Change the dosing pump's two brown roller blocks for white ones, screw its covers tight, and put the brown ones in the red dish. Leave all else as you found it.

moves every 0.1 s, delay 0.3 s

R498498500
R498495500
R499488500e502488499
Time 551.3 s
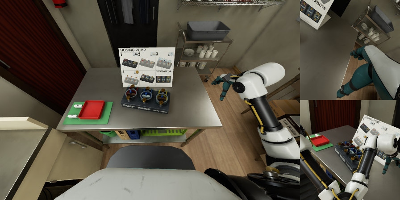C555 R594610341500600500502500600096t515488623i521606624m504606625r487607622l472604602e610600248 E501553

R499480500e500481499
R499475500e499476499
R498480500e498479498
R498487500e499485497
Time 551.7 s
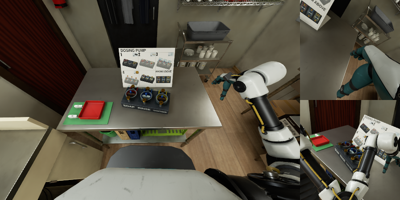C555 R594609341500600500502500600096t515488623i521606624m504606625r487607622l472604602e610600248 E501554

hold
hold
hold
hold
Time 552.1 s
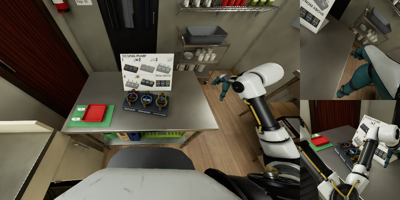C554 R594610342500600500502500600096t515488623i521606624m504606625r487607622l472604602e609601249 E501553

hold
B499501502
B496504512
B490510527
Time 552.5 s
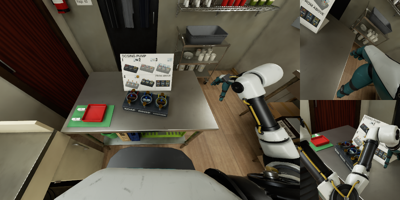C554 R594611342500600500502500600096t515488623i521606624m504606625r487607622l472604602e608601249 E501553

B484516543
B479520556
B476523566
B473525571
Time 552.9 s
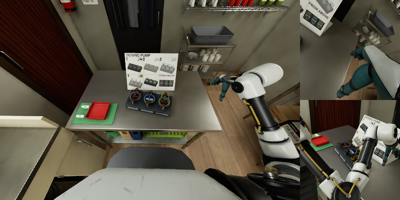C555 R593611342499600500502500600096t515488623i521606624m504606625r487607622l472604602e608601247 E501553

B473526573
B473525571
B477522563
B480519554
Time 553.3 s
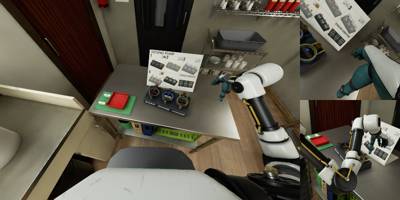C555 R594610342500600500502500600096t515488623i521606624m504606625r487607622l472604602e611601247 E501553

B486514539
B491509524
hold
hold
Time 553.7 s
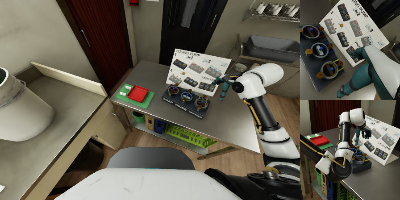C554 R595610342500600500502500600096t515488623i521606624m504606625r487607622l472604602e611601248 E501553

hold
hold
hold
hold
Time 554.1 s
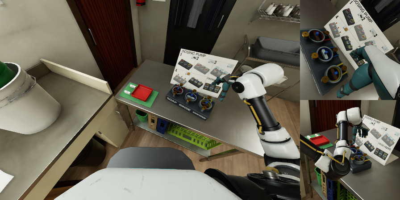C554 R595611342500600500502500600096t515488623i521606624m504606625r487607622l472604602e609600249 E501553

hold
hold
hold
E495500
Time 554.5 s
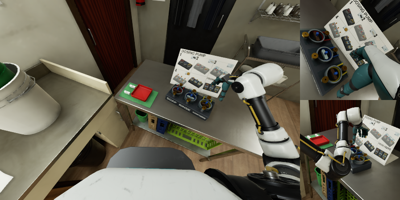C554 R594610342500600500502500600096t515488623i521606624m504606625r487607622l472604602e608601249 E501553

E474498
R498498500 E442495
E408492
E385490
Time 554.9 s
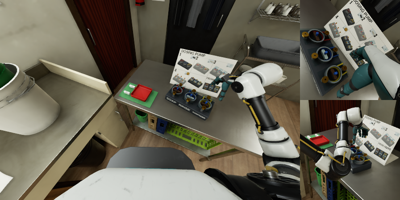C554 R593611343500600500501500600096t515488623i521606624m504606625r487607622l472604602e608601250 E501553

E378490
E391491
E421493
hold
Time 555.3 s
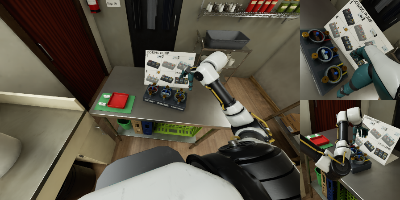C553 R545611369500600500465500594096t515488623i521606624m504606625r487607622l472604602e593602288 E480552

hold
hold
hold
hold
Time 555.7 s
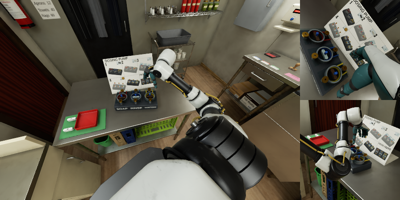C551 R497612376500600500437500577096t515488623i521606624m504606625r487607622l472604602e568602315 E461550

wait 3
Ri501500500r500492501l500499501
Ri502500500m501500500r500462496l502480507
Rm502500500r502437471l505448498
Ri502500500m502500500r502445450l507437472
Rr502472451l505457452
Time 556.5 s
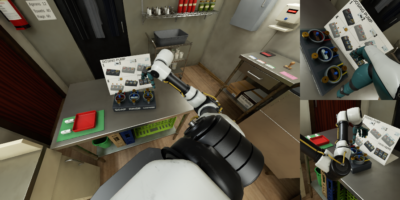C551 R495612376500600500436500577096t515488623i522605624m504606625r487602622l472603603e567602316 E460550

Rr501495472l503484462
Rl500501482
Rr500501497l500501495
R499503498500507500500t500511501i500485501m500488500r500500498l500501496
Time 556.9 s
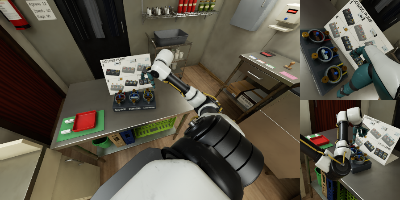C551 R495612376500600500436500577096t515488623i524605624m506606625r489540572l479537571e567602316 E460550

R499511496500520500500t500512501
R498518495501530500500t500513501i500487500m500488500
R498521494501536499500t500512500i500490500m500488500
R498523493500539499500t500513500i500488500m500488500
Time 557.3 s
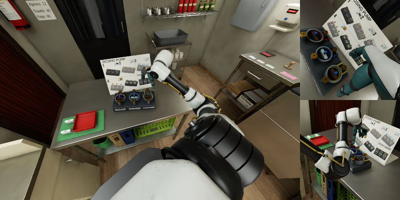C551 R495613376500600500441500581090t515493624i524597626m506600625r490541567l478539560e566604315 E460550

R499525491499542499500t500512500i500488500m500488500
R500526491500544499500t500511500i500496500m500488500
R500524492500543499500t500504500i500496500m500495500
R500523493500540499500t500503500i500497500m500495500
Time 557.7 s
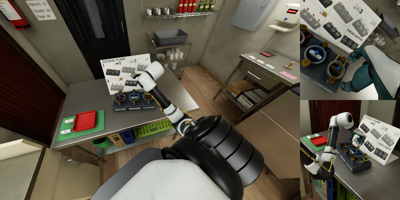C551 R495622374499600500489500599059t515509624i524582626m506585625r490540566l478539559e542623304 E460550

R501520494500534499500t500503500
R500516495500527499500t500508499i499496499m500494499r500500499
R500511496500521499500t500501500i500499500m500499500r501500500
R500507497500516499500t500499500r501500500
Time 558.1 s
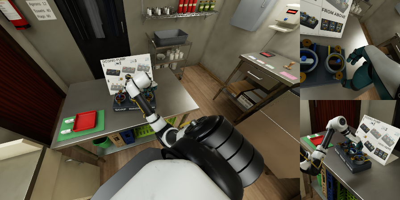C551 R496633371499600500546501589045t515516624i524576626m506577625r490540566l478539559e520630294 E460550

R500503498501509500500t500498500i500501500r500500501
Ri500501500r499500500
R500499498500500500500m500501500
hold
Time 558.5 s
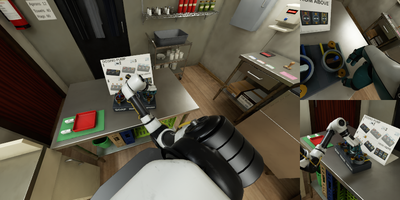C551 R496638370500600500569500573041t515518624i524575625m506574625r491540566l478539559e513629292 E460550

hold
hold
R499498499
R499497498
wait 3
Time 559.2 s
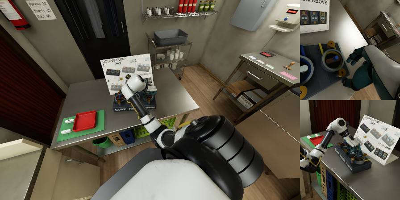C551 R496638370500600500569500572042t515519624i524575625m506576625r490540566l478539559e513629291 E460550

R500507498500512500500
R501516498500523500500
R500519499500520499500
R500516499500510499500
R500512499500503500500
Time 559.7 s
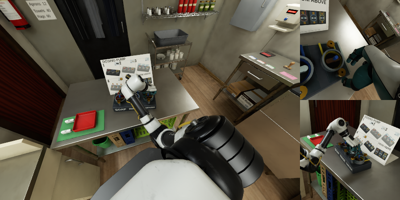C551 R496639370500600500573500568042t515519624i524575625m506576625r490540566l478539559e512629292 E460550

R500508498
R500503499
hold
hold
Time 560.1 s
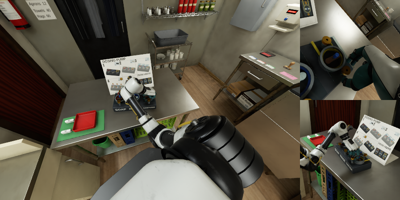C551 R497646369500600500585500553042t515519624i524575625m506576625r490540566l478539559e511629291 E460550

hold
Rt500511500i500488500m500488500
hold
Rt500511500i500488500m500487500
Rt500503500m500494500
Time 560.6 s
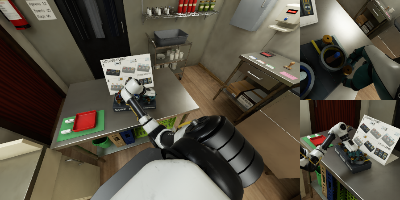C551 R496648370500600500585500553042t515519624i524575625m506576625r490540566l478539559e511629291 E460550

Rt500503499i500498499m500498499
Rt501514495i499493497m500494496r500500498l501500498
R499499498t502524491i498489495m500489494r500500497
Rt503526490i498487495m499488494l501500497
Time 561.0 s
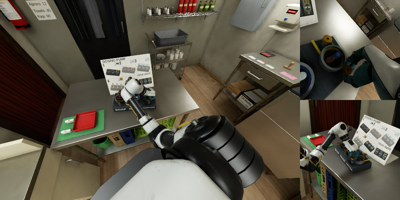C551 R496647370500600500585500553021t515527624i524564626m506563626r490540566l478539559e511629291 E460550

R500498499500488500500i498487496m499487495r500500497
R500498499500465500500r500500497l501500498
R501498499500448500500t502524491l500500498
R501498499501442500500r500500497l500500498
R500498499501442501500
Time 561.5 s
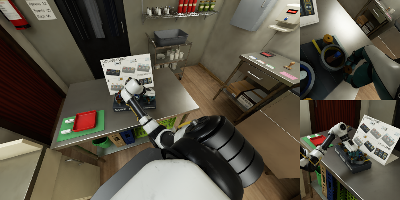C551 R496648369500600500582500558017t516530623i524563625m505562624r490540563l479539556e512630290 E460550

R500498499500443501500i497487496m500489495r500501497l500501498
R500498499500444500500
R499498499500446500500
R499498499500446500500i498486495r500501498l500501498
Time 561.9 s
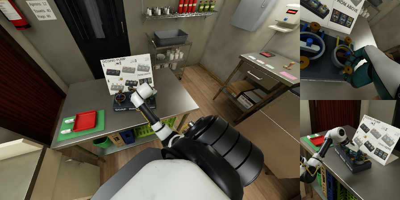C551 R497648370500600500518500598017t516530623i524563625m505562625r490540560l479539554e531634285 E460550

R499499498499448501500
R500499498499449501500
R500498498499451500500t501524491m501489495r500502499l500501499
R500499499499453500500
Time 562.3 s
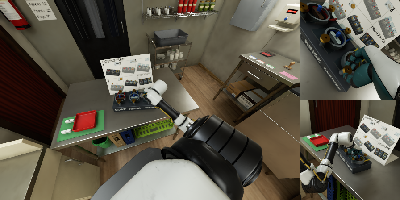C551 R496647370501600501443500582017t516530623i523563625m505562625r490541558l478541552e561623294 E460550

R500499499498453500500
R500498498498451500500
R500499498499449500500
R500499498500445500500
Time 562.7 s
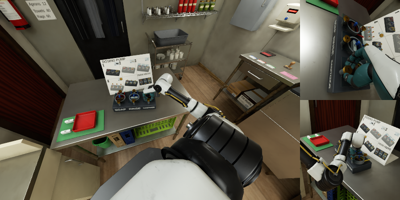C551 R496648369501600501403501525017t515530623i524563625m506562625r490543556l478542551e571609305 E460550

R500498498500447500500
R499498498499466500500
hold
hold
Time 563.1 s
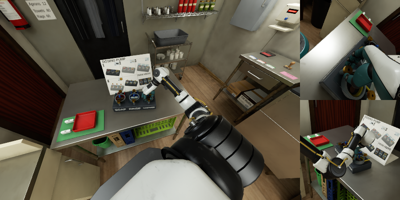C551 R496648369500600501411501455017t513531623i524562625m506563625r490543556l478542550e554611315 E460550

Rt504524491i497488496
Rt502512497i499494498m500495498
R500499498501505499500t501500500i500501500m500501500
R501499499501524499500t500498500i500503500m500502500
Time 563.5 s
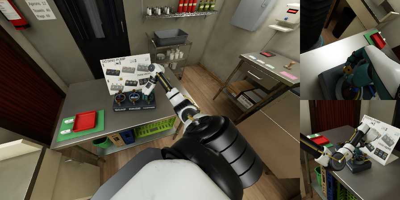C551 R496647369500600499428499430017t514530623i524562625m506562625r490543556l478542550e544611318 E460550

R501499499501545500500t500496500i500505500m500505500
R501499499500554500500t501495500i500506500m500507500r500498502l501499502
R501499498500554501500i500506500m500506500r500499504l500499503
R499498499501551501500i500503500r500497505l501498506
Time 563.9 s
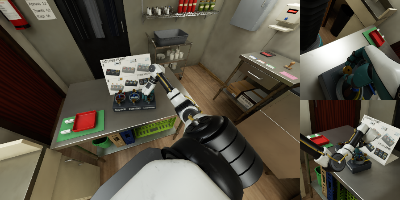C551 R496648369501600500420501440021t513528624i524564625m506564625r490543556l478542550e548611317 E460550

R498498499501549501500m500501500r500499506l500499503
R497498499501548500500l501498504
R498499499501550500500r500500504l501499503
R498498500501551500500l501499503
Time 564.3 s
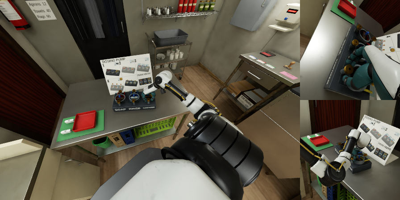C551 R496648369501600499400501510032t514523624i524570625m506570625r490541559l478541554e569608308 E460550

R498498500502553500500r500500502
R499498500502553500500l500500501
R499498500501555499500l500500501
R499498500500556499500
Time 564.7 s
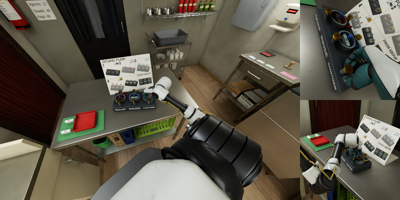C551 R496648369500600499430501571032t514523624i524570625m506571625r490540565l479539558e567618297 E460550

R498498499500557499500
R499498499500558498500
R499498500500559498500
R499498500501558498500
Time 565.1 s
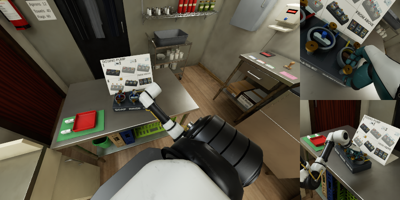C551 R496648370499600499499501600032t514523624i524570625m506571625r490540566l479539559e539633286 E460550

R499497499501545498500
R500497499501523499500
hold
hold
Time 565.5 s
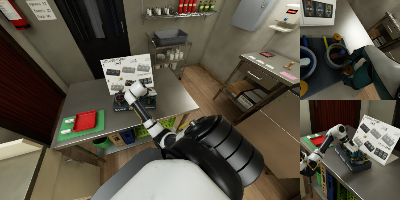C551 R497648370499600499572501569032t514523624i524570625m506571625r490540566l479539559e515631288 E460550

hold
R499498499
hold
hold
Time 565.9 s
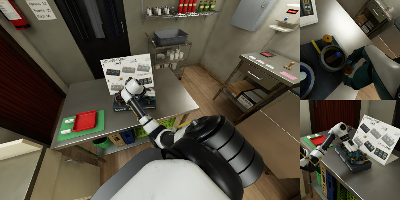C551 R497648370500600500585500553032t514523624i524570625m506571625r490540566l479539559e511629291 E460550

R499498499
R499498499
hold
hold
Rt501506500i500494500m500494500
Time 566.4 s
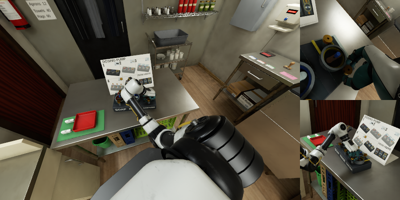C551 R496648370500600500585500553032t514523624i524570625m506571625r490540566l479539559e511629291 E460550

Rt501502500i499500500m500499500
Rt501511498i499495499m500495498r500500498l500501499
Rt500503500i500496500m500496500r500500501l500501500
Rt500502501i500497501m500496501r500500501
Rt500495501i500503501l500500501
Rt501504499i499498499m500499499
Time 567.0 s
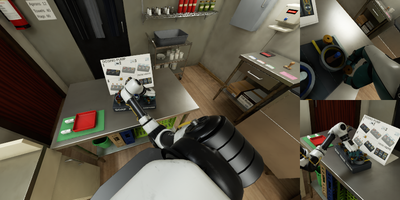C551 R496648370500600500585500553025t515527624i523567625m506568625r490540565l479539559e511629291 E460550

Rt501515496i499493498m500494497r500500497l500500498
Rt502525492i499488496m499490495
Rt502517495i499492498m500493497l501500497
R500498499500495500500t502517494i499491497m500492497r500500497l501501498
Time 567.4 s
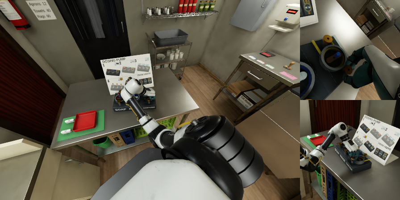C551 R496648370500600500585500553023t515527624i523566625m506564625r490540566l479539560e511629291 E460550

R500499499500475500500l501501498
R500499500500454500500t502518494i499490497r500500497l500500498
R500498499500443500500t502520494m499491497r500500497l500500498
R500498499500441500500t503523493i498489497l500500498
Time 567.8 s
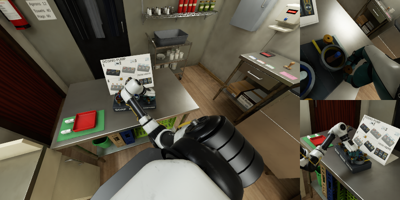C551 R496648370500600500583500555018t515530624i523564625m506563624r490540563l479540557e511629291 E460550

R500499500500442500500t503525491i498487496m499489496r500501497l500501498
R499499500500443501500l500501498
R499499499500445501500t502526490l500501498
R499499499500447501500m500491496r499501498
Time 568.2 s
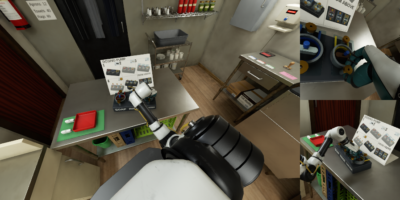C551 R496648370501600499526500597018t515530624i524564625m506562624r491540560l479540554e528634285 E460550

R499499499500448501500
R499499499499449501500
R499499499499450500500
R499499499499451500500i498486495r500502499l500500499
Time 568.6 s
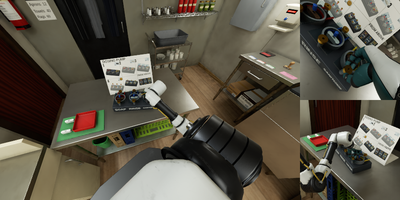C551 R496648370501600500449500586017t516530624i524564625m505561624r490541557l478542552e558625292 E460550

R499499499499453501500
R499499499499451501500
R499499499499450500500
R499499499500447500500
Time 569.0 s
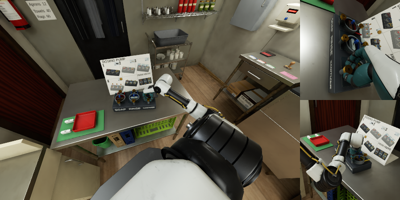C551 R496648369501600501405501532017t516531624i524564625m505562625r490542556l478542551e571610305 E460550

R499499499500444500500
R499498498499458500500
R499498498499480500500
hold
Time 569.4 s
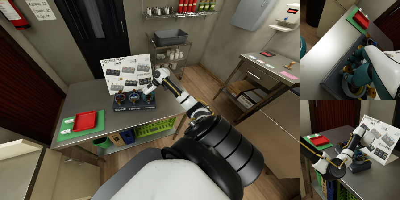C551 R496648370500600500408500462017t516531624i524564625m505562624r490543555l478542551e556611314 E460550

hold
Rt501523491i498488496m500492496
R499498498501505499500t500511497i499494498m500496498
R499498498501525499500t500499500i500501500m500501500
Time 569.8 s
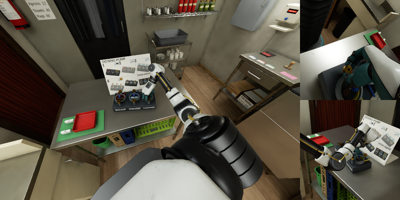C551 R496648369499600499429499430017t516530624i524563625m505562624r490543555l478542551e544611318 E460550

R500499498501546499500t500498500i500503500m500503500
R501499498500554500500t501497499i500505500m500505500
R501499498500553501500t501495500i500507500m500507500r500499502l500499501
R499498499501551501500i500504500m501507500r500498506l501498505
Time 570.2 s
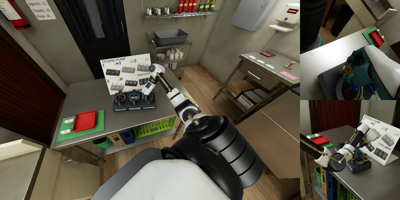C551 R496648369500600500420500440019t515529624i524564625m505562624r490543555l478542551e548611317 E460550

R498498499501550500500m501505501r500498504l500499504
R498498500501548500500m501501501r500497504l500500505
R498499500501549500500r500498504l500499504
R498498500501551500500l501499504
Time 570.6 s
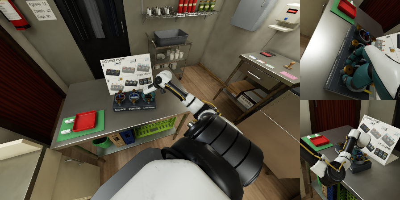C551 R496648369501600499400501510031t516524624i524570625m506569624r490542558l478541552e569609308 E460550

R498498500501553500500l501499503
R499497500502554500500r500500502
R499498500502554499500
R499498499501556499500
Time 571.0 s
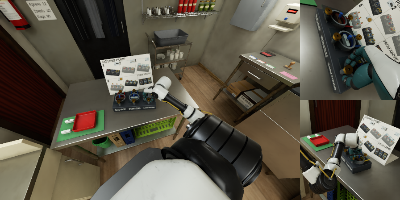C551 R496648369500600499430501571032t515523624i524570625m507570625r490539563l478539558e567618297 E460550

R499498499500557499500r500501501
R499498500500559499500
R499498500501559498500
R499498500501559498500
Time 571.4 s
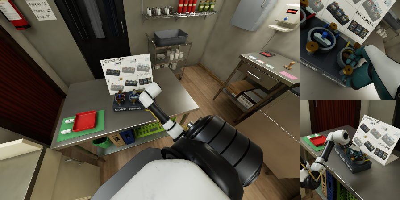C551 R496648370499600499498501600032t516523624i524570625m507570625r490539565l479539559e539633286 E460550

R500497499501545498500
R500496499501523499500
hold
hold
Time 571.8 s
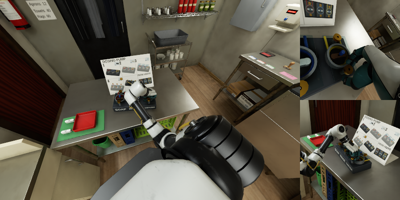C551 R496648370499600499572501569032t516523624i524570625m507570625r490540566l479539560e515631288 E460550

R500498499500500499500
hold
Rt499506500i499495500m500495500
Rt499511500i499490500
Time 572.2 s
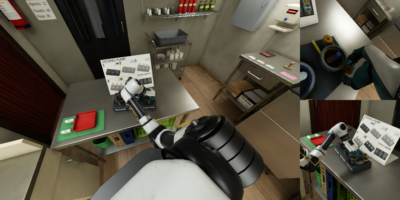C551 R496648370500600500585500553032t516523624i524570625m507570625r490540566l479539560e511629291 E460550

Rm500495500
R500498498t500500501i500496500m500495500
Rt501497500i500502500m500495500
Rt501508498i499496499m500497499
